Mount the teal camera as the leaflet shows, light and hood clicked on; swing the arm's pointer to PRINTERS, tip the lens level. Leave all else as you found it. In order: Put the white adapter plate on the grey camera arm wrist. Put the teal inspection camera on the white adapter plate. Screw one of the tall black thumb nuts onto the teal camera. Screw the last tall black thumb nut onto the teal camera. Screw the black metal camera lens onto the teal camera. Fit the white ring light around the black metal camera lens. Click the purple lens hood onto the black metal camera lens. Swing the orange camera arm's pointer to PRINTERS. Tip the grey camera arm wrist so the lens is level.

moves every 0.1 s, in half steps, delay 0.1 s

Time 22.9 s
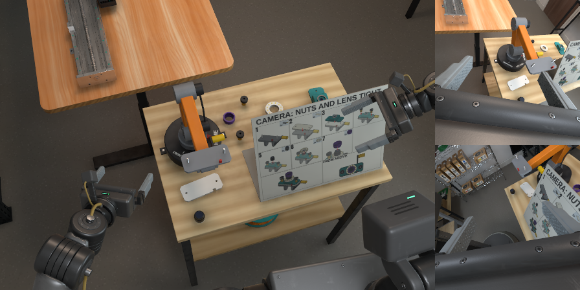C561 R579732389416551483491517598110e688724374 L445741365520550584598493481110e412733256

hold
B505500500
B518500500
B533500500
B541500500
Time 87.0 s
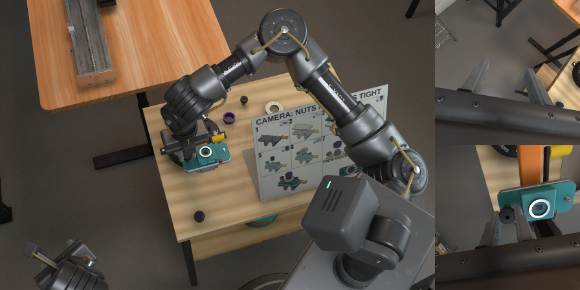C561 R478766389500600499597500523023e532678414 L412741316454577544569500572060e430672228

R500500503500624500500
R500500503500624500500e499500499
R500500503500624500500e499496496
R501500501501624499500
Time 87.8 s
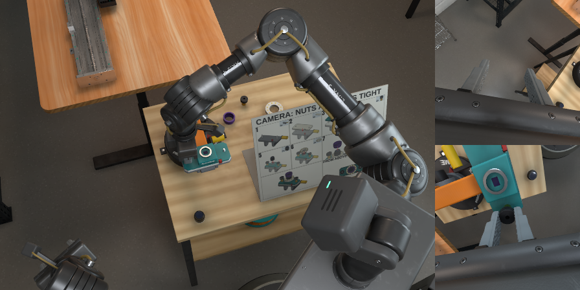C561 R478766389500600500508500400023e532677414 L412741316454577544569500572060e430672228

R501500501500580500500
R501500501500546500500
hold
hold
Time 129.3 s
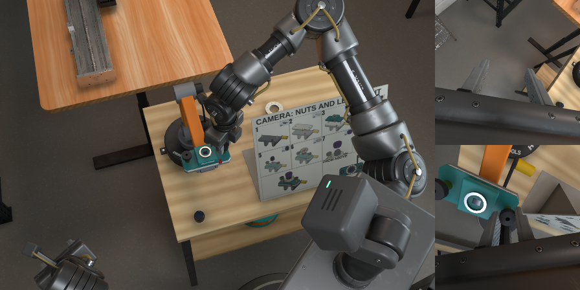C561 R503767397500600500568500574025e551672425 L412741316454577544569500572060e430672228

R501500499500624500500e501508504
R501500499500626500500
R501500499500626500500
R500500497500628500500
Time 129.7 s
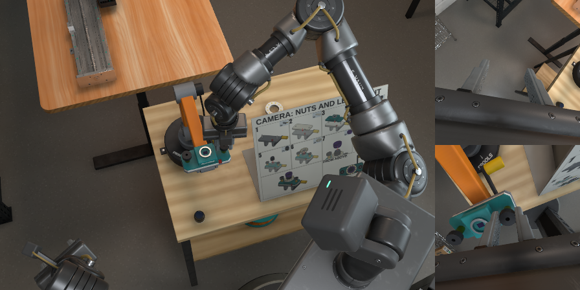C561 R503767397500600500600500498025e552674426 L412741316454577544569500572060e430672228

R500500497500628500500e500510506
R500500500500628500500
R501502501500624500500
R501502501500606500500e500506503
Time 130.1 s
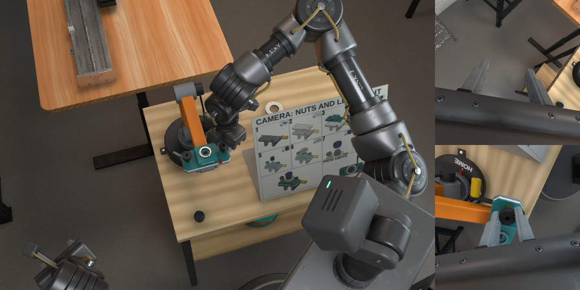C561 R503767396500600500563500423024e552676427 L412741316454577544569500572060e430672228

R500502500500580500500
R500502500500548500500
hold
hold
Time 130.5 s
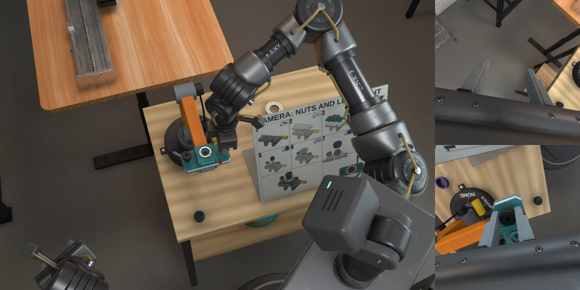C561 R503767396500600500512500401025e551677428 L412741316454577544569500572060e430672228

hold
R501500499500502500514
hold
hold
R500500500
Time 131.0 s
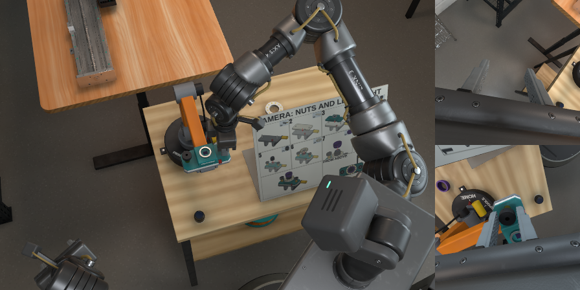C561 R503767396500600500510500400037e551677428 L412741316454577544569500572060e430672228

R500488500
R500468500e510472493
R501450493500492497515e510454482
R506446477500478494500e501450473
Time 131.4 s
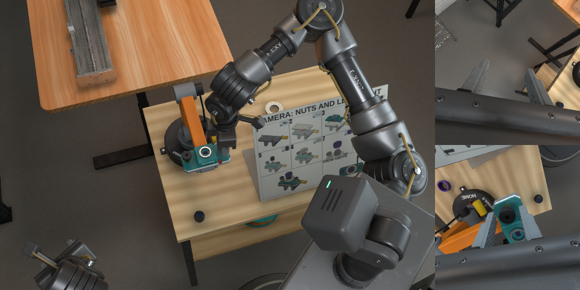C561 R503764396500600500510500400039e552675427 L412741316454577544569500572060e430672228

R508462455501454490500
R511494432506426486500
R511526421510406482500
R506544424513398482500e405496422
